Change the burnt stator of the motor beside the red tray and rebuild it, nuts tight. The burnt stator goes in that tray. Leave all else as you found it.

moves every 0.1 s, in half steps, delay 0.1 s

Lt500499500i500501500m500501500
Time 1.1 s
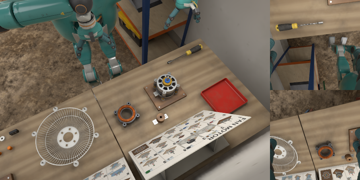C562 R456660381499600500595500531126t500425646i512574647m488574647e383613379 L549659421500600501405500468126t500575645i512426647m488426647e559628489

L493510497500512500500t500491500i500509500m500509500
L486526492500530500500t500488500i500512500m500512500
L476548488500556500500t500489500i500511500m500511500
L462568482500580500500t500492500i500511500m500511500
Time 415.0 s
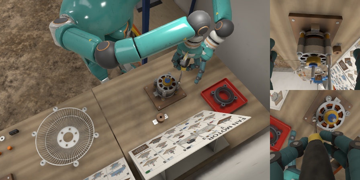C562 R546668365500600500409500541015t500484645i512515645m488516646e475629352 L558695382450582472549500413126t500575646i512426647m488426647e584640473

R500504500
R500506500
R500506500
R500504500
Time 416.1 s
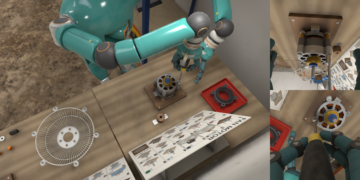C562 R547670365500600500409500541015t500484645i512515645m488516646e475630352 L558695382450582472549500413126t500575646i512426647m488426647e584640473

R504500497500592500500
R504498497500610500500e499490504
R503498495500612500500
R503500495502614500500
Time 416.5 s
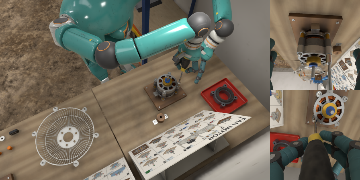C562 R547670365500600500443500582015t500484645i512515645m488516646e476629352 L558695383450582472549500413126t500575646i512426647m488426647e584640473

R501500496502614500500e498490502
R499500494500612500500t500521490i500482492m500483493
R499500494500612500500
R499500494500612500500e494490501
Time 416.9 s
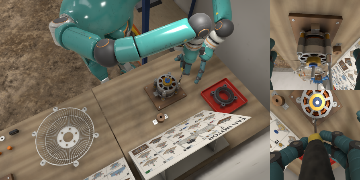C562 R547670364500600500524500597015t500484645i512515645m488516646e475627353 L558695382450582472549500413126t500575646i512426647m488426647e584639473

R497498494500614500500
R495498497502614500500e492486499
R495498497502612500500
R496498499500612500500
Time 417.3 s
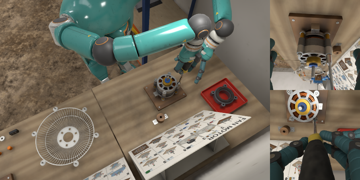C562 R547670363500600500588500547015t500483645i512515645m488516646e474625353 L558695382450582472549500413126t500575646i512426647m488426647e584640473

R494500501500612500500e492482501
R494500501500612500500
R494498501500614500500
R494500503500614500500e494486503
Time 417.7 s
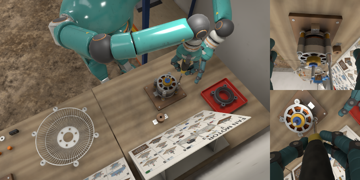C562 R546670363500600500594500466015t500483645i512515645m488516646e472622353 L558695382450582472549500413126t500575646i512426647m488426647e584639473

R496500503500612500500
R497498505502612500500e497482507
R497498505502612500500
R499498506500614500500
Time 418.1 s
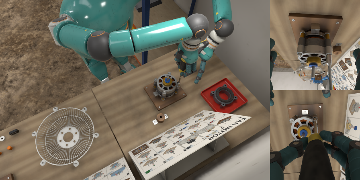C562 R545670363500600500537500407015t500483645i512515645m488516646e471619354 L558695383450582472549500413126t500575646i512426647m488426647e584640473

R499498506500606500500e498482511
R499492504500566500500
R500484500500516500500
R500486498500460500500
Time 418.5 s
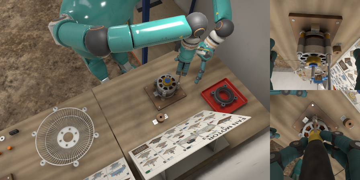C562 R544669365500600500469500405015t500483645i512515645m488516646e470616355 L558695382450582472549500413126t500575646i512426647m488426647e584639473

R499494496500416500500
R501500494498398500500e503514493
R503500493498398500500
R502500498500412500500
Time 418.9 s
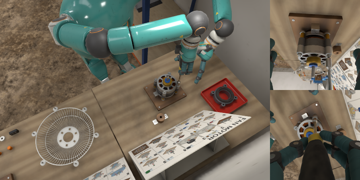C562 R545667364500600500518500402015t500483645i512515645m488516646e471618354 L558695382450582472549500413126t500575646i512426647m488426647e584640473

R502500498500432500500e504506497
R502500498500452500500
R502500500500468500500
hold
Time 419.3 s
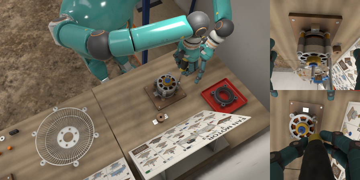C562 R545667363500600500565500424015t500483645i512515645m488516646e471619354 L558695382450582472549500413126t500575646i512426647m488426647e584639473

R500498500500496500500
hold
hold
hold
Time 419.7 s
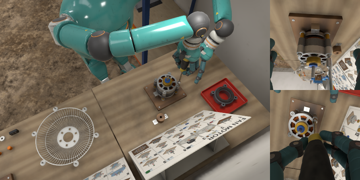C562 R545667363500600500570500429015t500483645i512515645m488516646e472620354 L558695382450582472549500413126t500575646i512426647m488426647e584639473

R500506500
R498510498
R498510498
R500508500
hold
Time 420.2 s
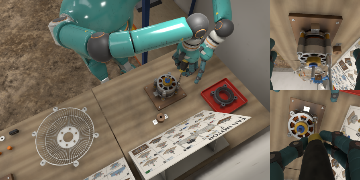C562 R545669363500600500570500429015t500483645i512515645m488516646e471621353 L558695382450582472549500413126t500575646i512426647m488426647e584639473

R500508500
hold
hold
R502508500
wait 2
R500502500
R500496500
R502496500
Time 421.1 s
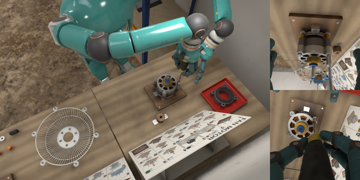C562 R545669363500600500570500429015t500483645i512515645m488516646e471621353 L558695383450582472549500413126t500575646i512426647m488426647e584639473

hold
R500500502
R500502502
R500506500
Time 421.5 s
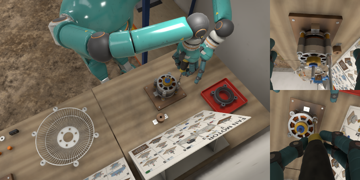C562 R545669363500600500570500429015t500483645i512515645m488516646e472621353 L558695382450582472549500413126t500575646i512426647m488426647e584639473

R500506500
R500504500
R500502500
hold
